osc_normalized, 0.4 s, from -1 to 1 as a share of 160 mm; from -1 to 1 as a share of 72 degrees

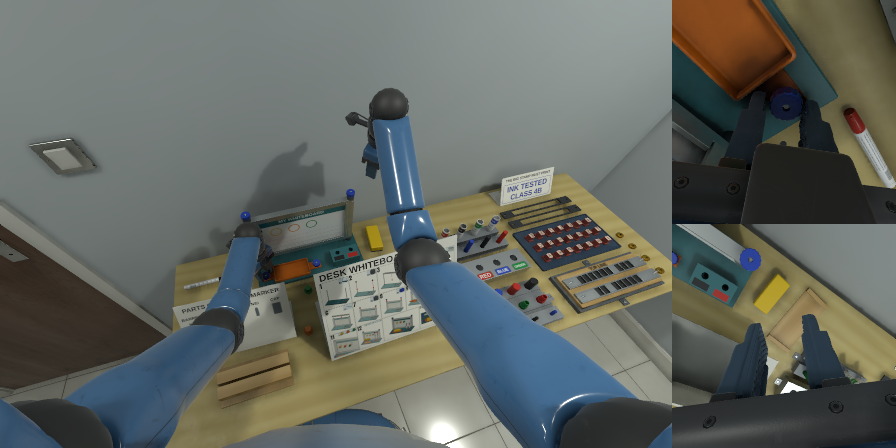R 719 -107 395, 29 0 -96, 84 -48 26, 33. L 586 247 39, 0 0 -100, -85 53 0, 33. Base. Head 0 52. Camera 107 0 918, 62 0 -78, 0 -100 0

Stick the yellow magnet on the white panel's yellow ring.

[0.000, 0.000, 0.000, 0.000, 0.000, 0.000, 0.31, -0.034, 0.005, -0.004, 0.000, 0.000, 0.587, 0.31, 0.000, 0.000, 0.000, 0.000, 0.000]
